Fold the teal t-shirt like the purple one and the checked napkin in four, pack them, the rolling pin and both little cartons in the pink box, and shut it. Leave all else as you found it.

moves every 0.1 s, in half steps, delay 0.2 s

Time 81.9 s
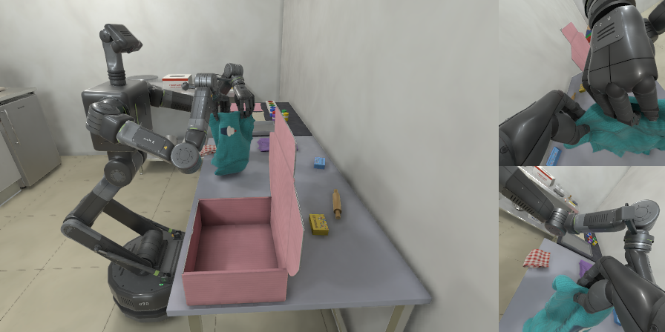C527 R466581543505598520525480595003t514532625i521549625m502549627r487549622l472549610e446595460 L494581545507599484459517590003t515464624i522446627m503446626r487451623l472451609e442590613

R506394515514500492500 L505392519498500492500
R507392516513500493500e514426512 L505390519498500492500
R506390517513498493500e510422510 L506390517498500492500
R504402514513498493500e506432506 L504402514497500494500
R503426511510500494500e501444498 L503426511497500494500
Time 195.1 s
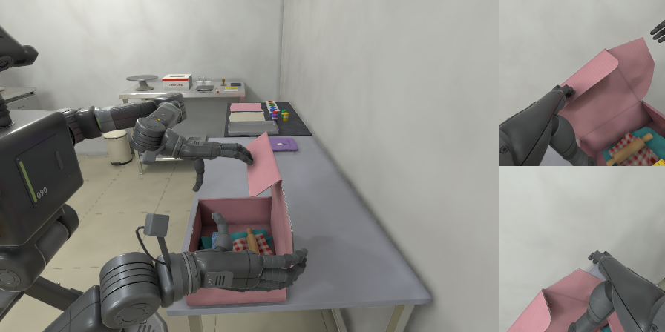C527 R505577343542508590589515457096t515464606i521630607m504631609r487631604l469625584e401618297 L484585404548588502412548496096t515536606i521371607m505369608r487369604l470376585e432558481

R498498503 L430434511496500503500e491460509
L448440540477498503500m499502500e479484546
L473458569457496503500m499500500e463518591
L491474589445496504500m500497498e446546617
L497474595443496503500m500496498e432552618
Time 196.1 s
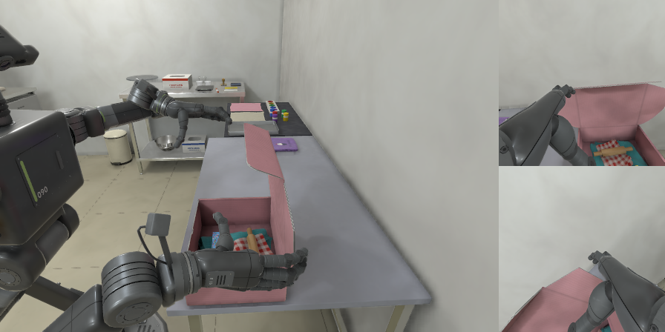C527 R506578344542509590589515457096t515464606i521630607m504631609r487631604l469625584e401617297 L469565432545574450411531466096t515536606i521371607m504370608r487369604l470376585e410564516

L519496584443494503500
L546518569449494501500
L570540555453496501500
L586552548456496501500e490528501
L588552547456496501500e506530494
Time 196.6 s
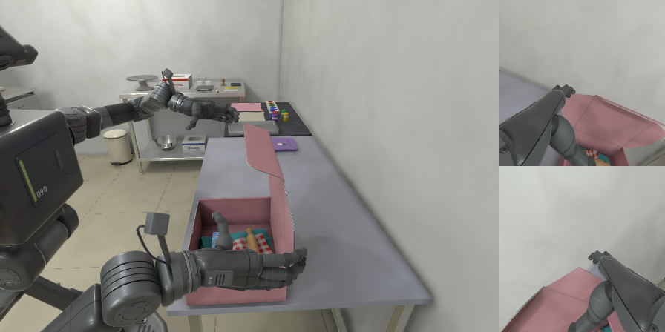C527 R505577344542509590589515457096t515464606i521630607m504631609r487631604l469625584e401617297 L476564452546543422413507452096t515536606i521371607m504370608r487369604l470376585e384573532

L586552543455496502500
R503496504 L586548534458496502500
R525498525 L585534504472496501500
R543498547 L574516470488498500500
R521498548 L535504453497500501500
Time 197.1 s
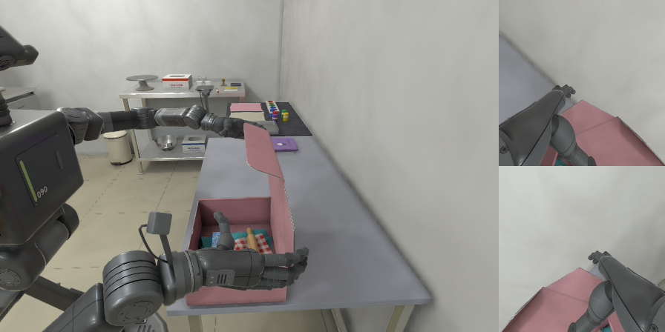C527 R506577345543509590589515457096t515464606i521630607m504631609r487631604l469625584e402617297 L500577463548510413414486451096t515536606i521371607m504370608r487369604l470376585e387582530

R483498539501502498500 L489500455
R450498525 L452496467
R437498515 L438494479
R438500513 L438500479
R441502520 L444502473e476510510
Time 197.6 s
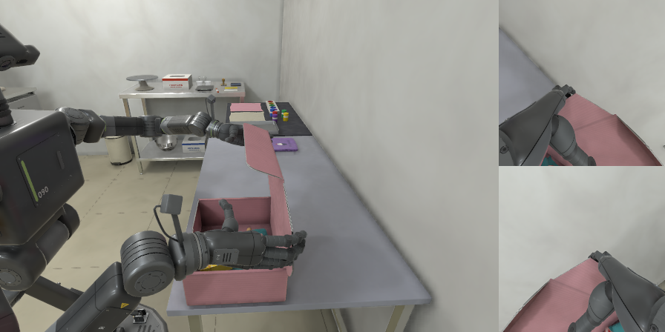C527 R505578355543508590589515456096t515464606i521630607m504631609r487631604l469625584e405620303 L501578454549508413414484451096t515536606i521371607m504370608r487369604l470376585e394589524

R445504529r501497502 L449502465e484512505
R446502539r501496504 L451502457e490518497
R449500550502496501500r501494505 L453500449r501506505e500522491
R453500552502494501500i500497502 L456500443498506499500r501506505e506520490
R458502547500484500500r501495503 L461502446498516499500
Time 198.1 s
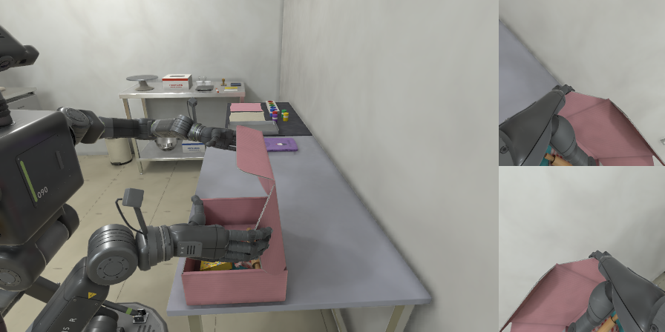C527 R491579361544508589588515455096t515464606i521632606m504631609r487633603l469625584e397626303 L488579446550509414415484450096t515536606i521369606m504370608r487366602l470376585e387593526

R461500545500470500500i500499500m500499500 L465500448500530500500r500505503
R470502541500458500500m500498500 L473502450500542500500m500501501r500504503
R482500536500454500500 L483500456500548500500
R493498533502464501500i500500501m500497501r500500501 L495496463500536500500m500501501r500501501
R500496530502480501500r500502499 L504496472498518499500r500498498
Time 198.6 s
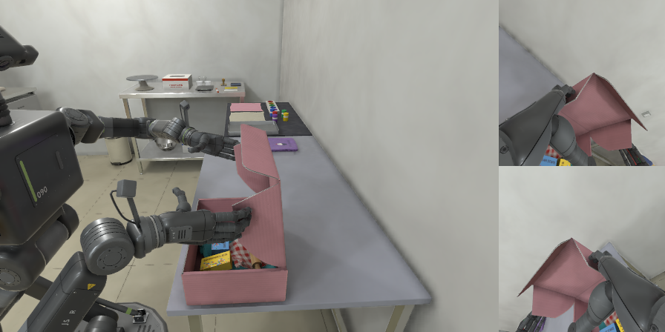C527 R480579373523509597596515476096t515464606i521630606m504632607r488628606l469625584e395626302 L478580433529508405406484470096t515536606i521370607m504369607r488372606l470376585e388592526

R498498520i500499501r500503498 L502498480500508500500m501502502r500497498
Rm500497502
R496498503501498498500i500497502 L496496495500502500500m500503502
hold
R497498501500498500500 Lm500503501
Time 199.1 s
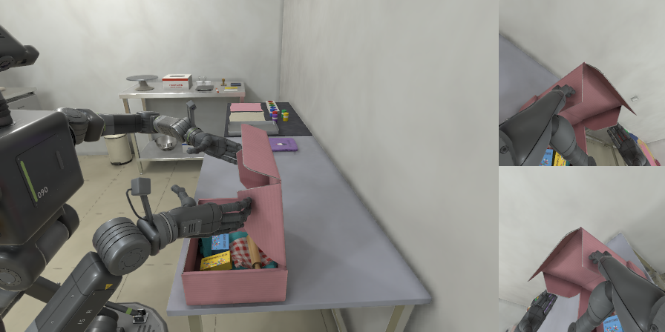C527 R480579378510508599598515489096t515464606i521631606m504630608r488631604l469625584e399623301 L478580429517508402403484482096t515536606i521370607m504368608r488370605l470376585e392585526

Rm501499501 Lm500503502
R495498497t500503502i500496503m500498503r500497503l501498502 L493500501t500497503i500503503m500505504r500503503l501503504
R477498483t500508507i500491507m500493507r500491507l502494507 L474500513t500492507i500508507m500509507r500509507l502508508
R462498470t500512510i500488510m500488510r500488510l502491510 L459498525t500488510i500512510m500513510r500513510l502511511
R466498467501498498500i500489509m500487510r500488509 L463498530501504498500t500490507i500512509m500513509r500513509l501512510
R479498468501496498500t500507505i500488508m500487509r500488508l501491508 L476498526499506497500t500492505i500513509m500513509r500512508l500511508
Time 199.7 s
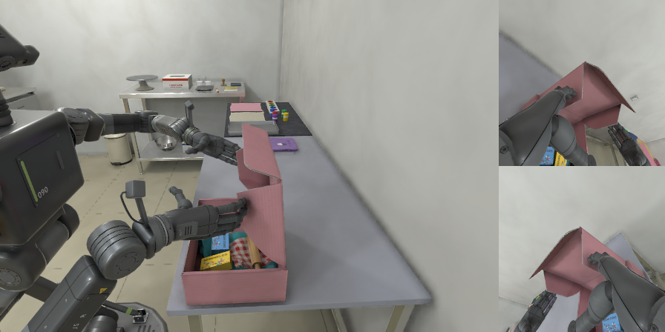C527 R477580376510508599598515489096t515469611i521624612m504626613r488625609l471621588e397623300 L475580431516508402403484482096t515531611i521376612m504374613r488375610l472383592e390585528

R489500471501494498500t500505503i500486508m500487507r499487507l500489508 L486500524498506499500t500495503i500513508m500513508r500512507l500509506
R492502473501494498500t500504502i500487506m500487504r499488505l500489508 L487502523498506499500t500496502i500515507m500512505r500512504l500509506
R491500472501494498500t500504502i500487504m500487502r500489503l500490507 L488502525499504497500t500496502i500512503m500513502r500512502
R489500471501494498500t500506503i500496501m500496500r500493501l501493505 L489500528499504497500t500494503i500504501m500505500r500504500l500500501e475494509
R494502469501494498500t500508504i500498500m500496500r500495500l500498501 L493502528501506498500t500492504i500503500m500504500r500503500l500498499e480518503
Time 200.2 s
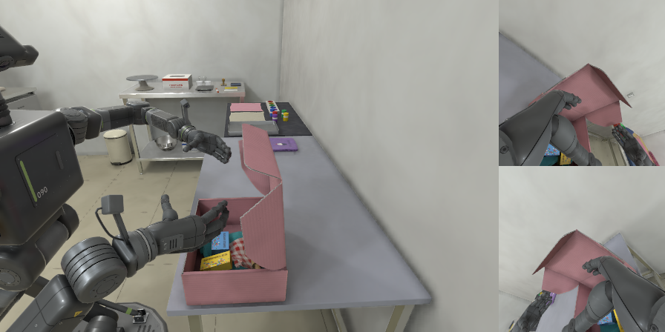C527 R472580368506507600599514493096t515480619i521604625m504604625r487605621l472605602e389622293 L469580438512507401402485487096t515519619i521396625m504395625r488396621l472399604e381577533

R506506464504490497500t500510504i500498500l500498501 L502504533499510497500t500490504l500501501e482540499
R515506460503486495500t500503501r500499500 L509504537496514495500t500493502i500501500m500501500e493550492
R519506458503486495500t500514503i500490502m500495501 L514504540497516494500t500493501i500505501m500503500
R519504458503486495500t500501500i501500500m500500501l500503499 L514504540497516494500t500497501i501500500m500501500l500499500
R525508443505480496500t500504501i500501500l500499500 L520506555495520493500t500498501l501500500
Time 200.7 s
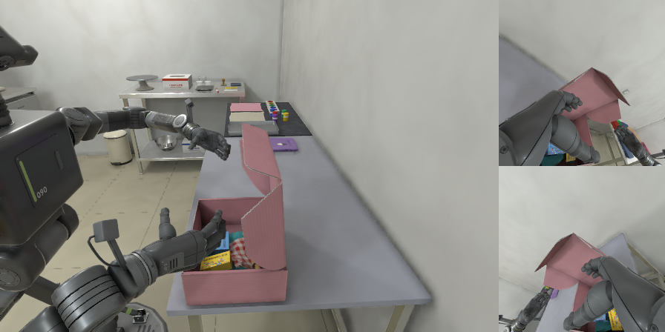C527 R472581359497505600599511502093t515490624i521598625m504598625r487599622l472599605e387622291 L469581447504505400401488495092t515508624i521401625m504401625r488401621l472401605e376582534

R534512423507472492500t500499500i500505499m500502500l500499501 L528508577494526490500t500499500i500498499m500499500e529570468
R544512412506468490500t500501500 L537512589493530487500e552570456
R551510416506470490500 L542514585494530490500e576544451
R563506441505476491500 L555504561496526491500e594514447
R581500481503488495500 L577498522l499500500e606494442
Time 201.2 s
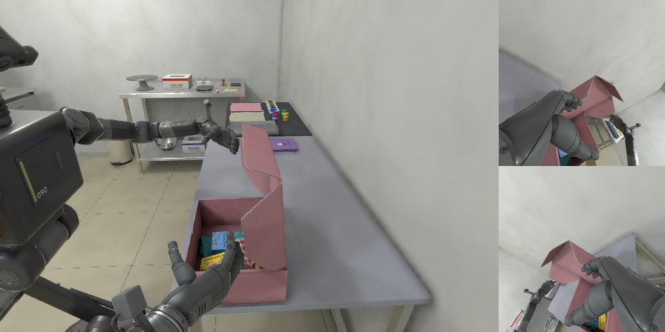C527 R480584340474501597597504526088t515495625i521598626m504598626r487599622l472599605e397618294 L476584466482501402402497517088t515505624i521402625m504402625r488401621l473401605e382597527

R593492513 L594492491498504499500e607478436
R596490526 L598488481500500500500
R586492527 L587488480
R565492527 L565490479l500498499
R545494525 L547492478
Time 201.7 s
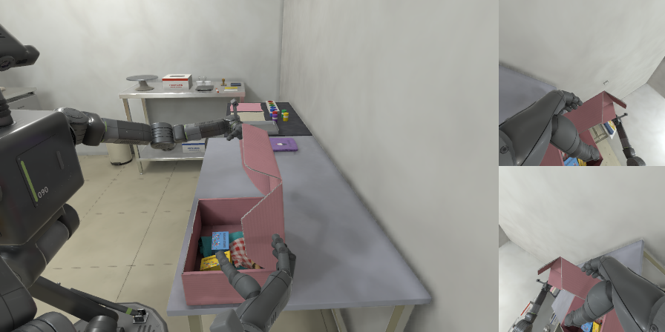C527 R503583338466500594594500534088t515495624i521599625m504598626r487599622l472599605e421601304 L498583469473500404404501527088t515505624i521402625m504402625r488401621l472403606e409595510

R536496525 L538494480
R531494535 L535494467
R524494552 L530494450
R517498560 L521496441
R504498559 L506496439
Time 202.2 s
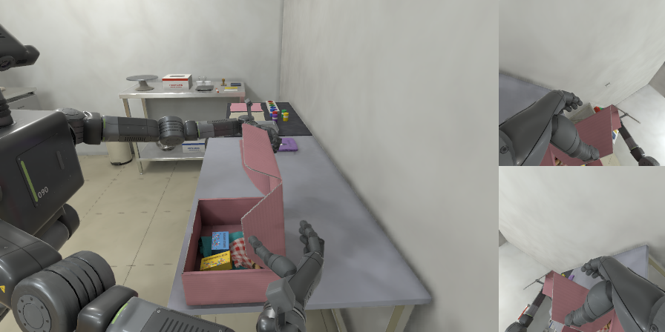C527 R515581347467500594594500533088t515495624i521599625m504598626r487599622l472599605e434581315 L511582461473500404404500527088t515505624i521402625m504402625r488401621l472402606e425584495

R490498559 L494498442
R481500554 L488498448
R479498550 L486498451e486526508
R481500547 L485500453e486522508
R479502538 L482502458
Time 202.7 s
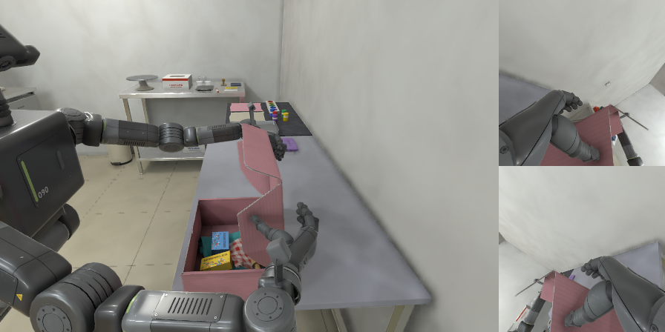C527 R515582362467501594594500533089t515495624i521599625m504598626r487599622l472599605e433592320 L512582446474500404404500526089t515505624i521402625m504402625r488401621l472402606e424590492

R474504531500500496500 L476506466500500496500
R464510519500500491500t501501500e475542491 L467510477500500491500
R457514508501500487500e469546485 L457514490501500487500t500499501
R452520500501500482500e466548488 L452518496501500482500
R451522498502500476500e464548491 L451524498499498477500t500499501
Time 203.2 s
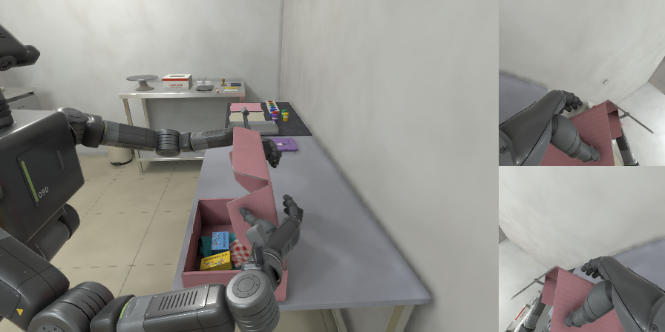C527 R509584370467502594594496533088t515495624i521599625m504598626r487599622l472599605e427604320 L506584437473502404404504527089t515506624i521402625m504402625r488401621l472402606e419597496

R451526498503500474500 L450528495500500475500
R453532499502500476500 L452532496501500473500
R455534498502500476500t501499500 L454532497501500473500t500500499
R457538499500500475500 L456538496500500475500
R459540500502500476500 L460540498499500477500
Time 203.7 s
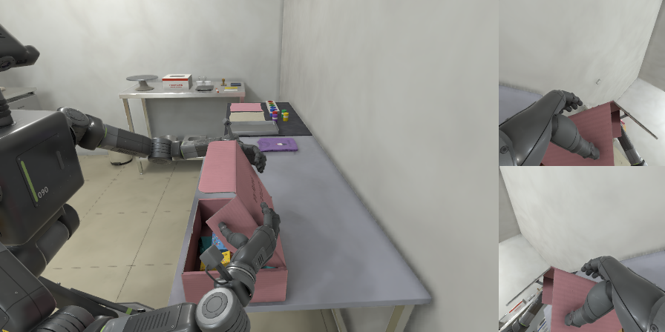C527 R496592370468508594591475533088t515496624i521599625m504598626r487599622l472599605e417617317 L494592437475508404407526526088t516504625i521402625m504402625r488401621l472402606e409608501

R462542499502500476500 L463544497501500478500t499501499
R467544498501500478500 L467544498501500478500e473528494
R471544498501500478500t499499500 L470544500501500478500t498501500
R474542497502500480500 L476542502500500479500
R481532496502500485500 L483532502500500484500
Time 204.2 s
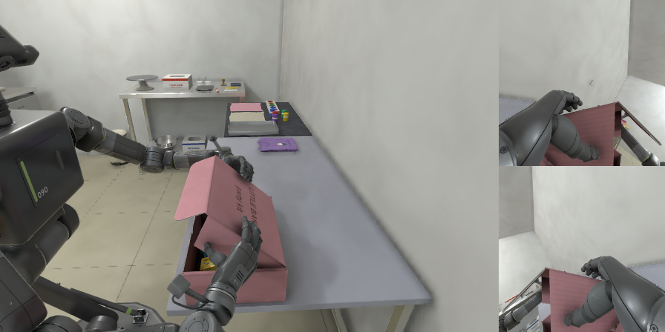C527 R487604369471514595584456533088t516495624i521599625m504598626r487599622l472599605e407627319 L484604437477514404415545527088t516504624i521402625m504402625r488401621l473402606e400618500

R489520496500500488500l500499501 L488520500501500489500
R494508499t501501500
hold
Ll498499500
Rt502502501 Lt501499500
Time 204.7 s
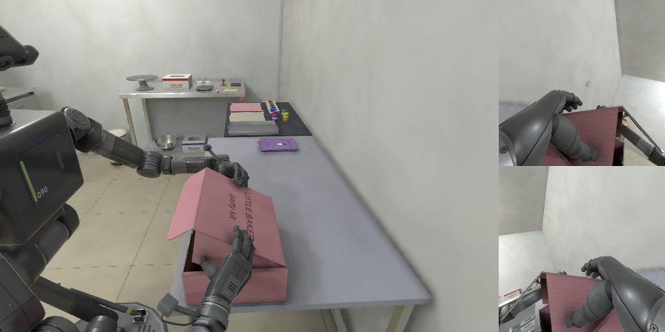C527 R484610368472517595578446533090t514494624i521599625m504598626r487599622l472599605e404630320 L481610437479517404420554527089t514506624i521402625m504402625r488401621l473402605e397622498

L497490510502498501500
L495474529507494499500t501498501
Rt502502501l499500500 L492454548515490502500
Rt501502500 L486436554526484503500l501500500
Rt500503500i500499500 L481424535538478505500t501500500e467424592
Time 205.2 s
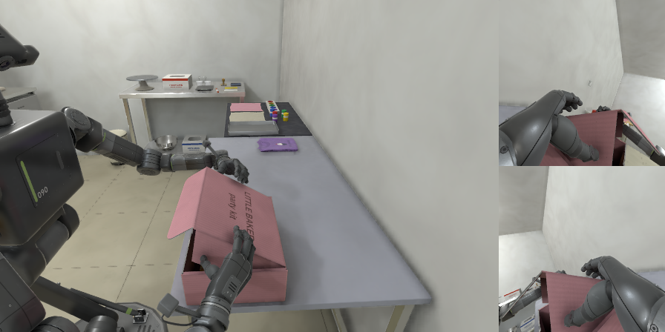C527 R484610368472517595578446533089t515494625i521599625m504598626r487599622l473599605e404630320 L481607441482521404419552527088t515505624i521402625m504402625r488401621l471401605e396621501

Rt500507501i500496501m500499500 L473424494547474506500e470400595
Rm500498500 L467430461550470505500e482384582
Rt500507502 L466436449548472504500e497384558
Rt500506501 L467436447545474505500e517398530
Rt500505501 L468436446547472506500e542420503
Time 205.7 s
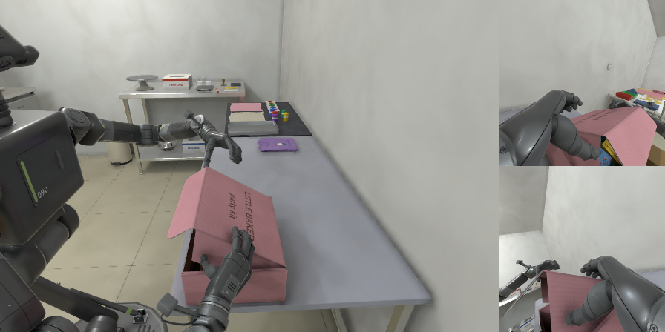C527 R484610368472517595578446533084t515497625i521595626m504597626r487599622l473599605e404630320 L476591443500556417411538525088t515504625i521402625m504402625r488401621l472401605e389599523

L470438440552468506500
L479452427553466504500
L488472411551466503500
L496496397548468504500
L501514388547470506500
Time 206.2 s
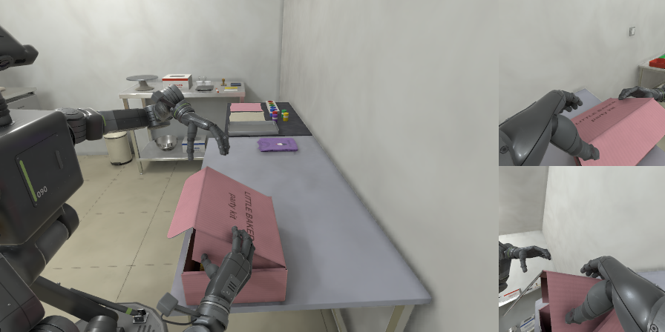C527 R484610368472517595578446533082t515498625i521595626m504597626r487599622l473599605e404630320 L469578427515587453404524514088t515505625i521402625m504402625r488401621l472401605e404578520

L503526387549472507500e601434336
R499496497 L501532395545474505500e571428340
R507482474494500499500t500504500 L499540433530482500500e535450391
R517466452484500496500 L498548471512492500500e512492458
R526464453475502495500 L497546496
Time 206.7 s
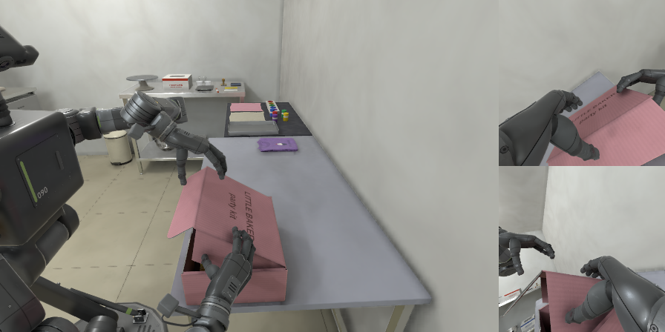C527 R484610367472518594578447533082t515499626i521595626m504597626r487599622l473599605e404630320 L470584400518598498402518497088t515505625i521402625m504402625r488401621l472401605e433561481

R534470464467502493500t500493499i500504499m500502500 L498538503
R540478477456502489500 L496524503t499500500
R545484489444502485500
R548488497440502485500
R549494502438502484500
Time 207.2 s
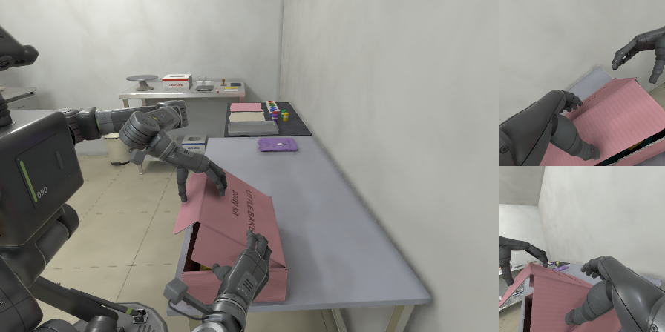C527 R493604357475547585575454548087t515496625i521598626m504598626r487599622l472598606e414617311 L470594398517598500402517496088t516504625i521402625m504402625r488401621l472401605e434562476

R556514518443502484500 Lt499501499
R567534533449502485500 L498498503
R570550546452502487500
R568556551454502488500
R552564547465502489500
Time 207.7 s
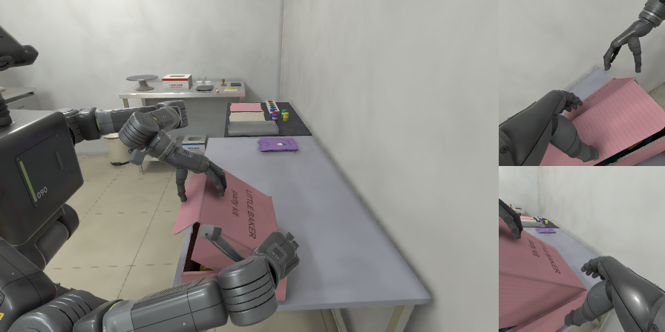C527 R510610359485586549571475566088t515495625i521599625m504598626r487599622l472597606e427599313 L470594398517598500402517496088t515505624i521402625m504402625r488401621l472401605e434562476

R534568537475500491500
R511568525487500495500 Lt500499501
R491558516 L497498501
R477542508 L499504502
R472520505 L502510501
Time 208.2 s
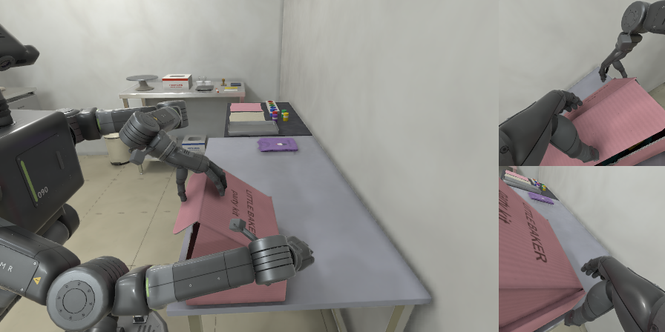C527 R520628367491596527570487571088t515495625i521599625m504598626r487599622l472597606e434593326 L470594399517598500402517496089t515505624i521402625m504402625r488401621l472401605e434562476

R477504503 L506522501
R486500504 L512530502
L517532503500500496500
L519528504500500491500
Ri501498501 L514522503500500491500t501498500
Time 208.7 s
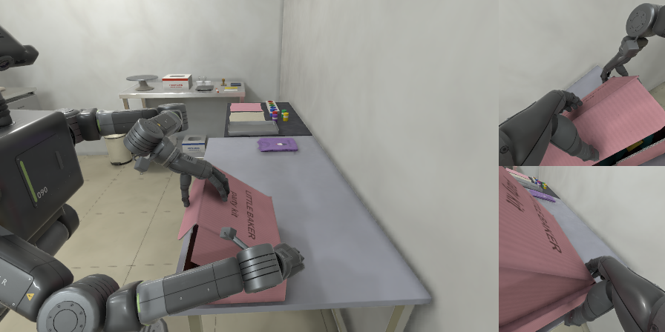C527 R516633368492596527570487570089t515495625i520600625m504598626r487599622l472597606e430601323 L472599398517598500402517496090t514506624i521402625m504402625r488401621l472401605e434565476

L510516503499500493500t501497500
Ri502497501 Lt501495501
hold
Ri502496500 Lt501494501
L499500502t501494501
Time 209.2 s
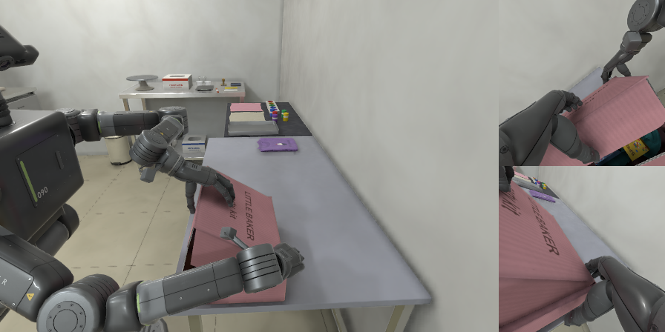C527 R516633368491596527570487570089t515495625i520600625m504598626r487599622l472597606e430601323 L475604399522597500403522496091t515507624i521402625m504402625r488401621l472401605e434568477

hold
L495508502500500496500t501494501
Ri501497501 L489516503501502494500
L486526504502502492500e499510506
L485532503501500489500t500495501e499516502
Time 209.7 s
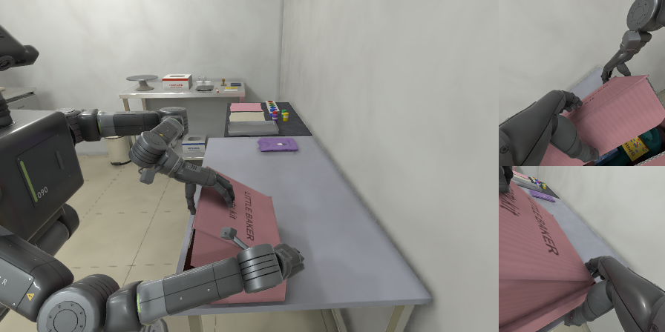C527 R516633368491596527570487570088t515495625i521599625m504598626r487599622l472597606e430601323 L474605399524597501403524496089t515505624i521402625m504402625r488401621l472401605e434569477

L485536503501500487500e499520502
L486536501501500487500
L486538501500500488500t500496501
L486536501
L481530501499500511500i500501501
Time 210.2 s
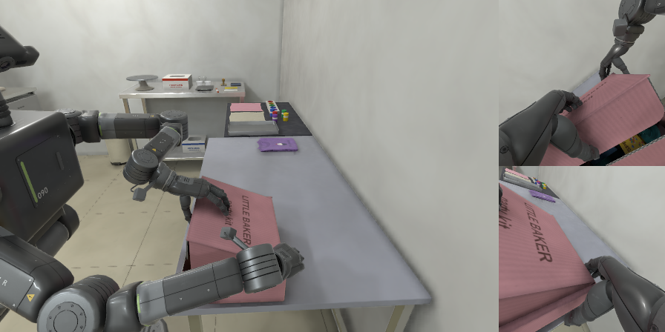C527 R516633368491596527570487570088t515495625i521598625m504598626r487599622l472597606e430601323 L471614399533594501406533497088t516504624i521401625m504401625r488401621l472401605e434573477

L477524501501500528500
R503496502 L477524501500500530500t500496501i500503501m500504500
R509490500 L479528500498500524500t499501500i500504501m500505501e497510501
R513480498498498499500i500499500 L486526501498500515500t499503500i500504501e497508501
R516470495i499502500 L492520502500500509500t500503499m500504501
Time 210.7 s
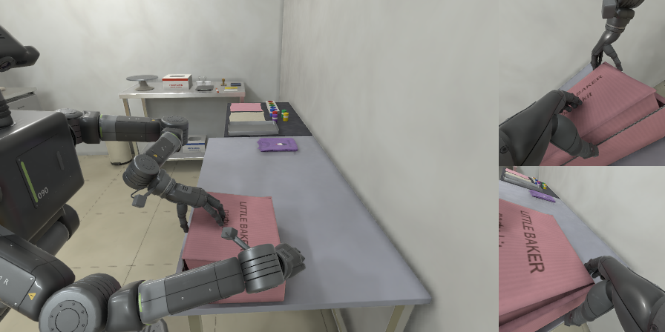C527 R517633368491596527570487570087t515495625i522596626m504598626r487599622l472597606e430601323 L466622399520598501402520497086t516501625i521400625m504400625r488401621l472401605e433578477

R512466495 L493518501t500502499m500505500
R507466495 L496512500i500499500
R502478497 Lt500501500
R498490499
Lm500503501
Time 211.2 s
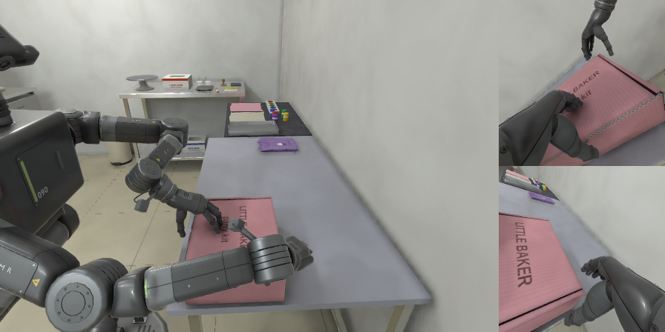C527 R520625367491596526569487571088t515495625i521598626m504598626r487599622l472597606e434594326 L465626399514599501401514497088t515504624i521402626m504402625r488401621l472401605e433580477

hold
R497494501t500496500i500504500m500504500r500504500l500504498 L499496502t500503500i500497500m500500501r500497500l500498499
R495474497t500491498i500509498m500510499r500509499l501505497 L499472502t500508498i500492498m500493501r500493500l499494497
R487448490t500486494i500513494m500514495r500514496l500513492 L498444503t500513495i500487495m500485497r500487497l499489493
R467428481501502498500t500485493i500515491m500516492r500512495l499516489e487498454 L497422517t500515493i500485492m500484494r500487495l500486490e503456515
R446420474t500485491i500515490m500515491r500512493l499514490 L496416532t500516491i500484490m500486491r500487492e497450530
